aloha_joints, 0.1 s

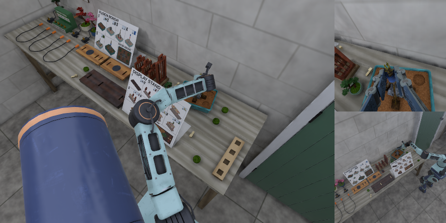R joints -61 70 -72 85 -65 -53 -75, 730 324 204, 61 42 -68, 57 -82 1, 20. Torso joints 381. Base. Camera -15 -9 1026, 45 35 -82, 60 -80 -1
[-1.060, 1.217, -1.257, 1.480, -1.142, -0.917, -1.314, 0.15, 0.381, 0.000, 0.000, 0.000]

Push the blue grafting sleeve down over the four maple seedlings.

[-1.058, 1.241, -1.242, 1.488, -1.105, -0.909, -1.343, 0.00, 0.381, 0.000, 0.000, 0.000]
